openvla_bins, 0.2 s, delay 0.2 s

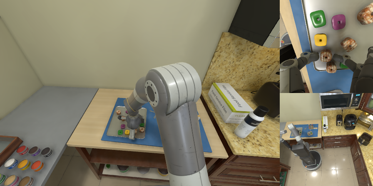R -36 269 823, 1 75 66, 19 -65 74, 40, tips 0 -33 158, 30 125 157, 0 30 160, -30 125 157. Base. Head -2 39. Camera 753, 0 -78 -63

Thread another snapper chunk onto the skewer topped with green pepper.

128 128 128 128 128 128 47 128 127 128 128 123 133 128 128 127 128 124 132 128 128 128 128 128
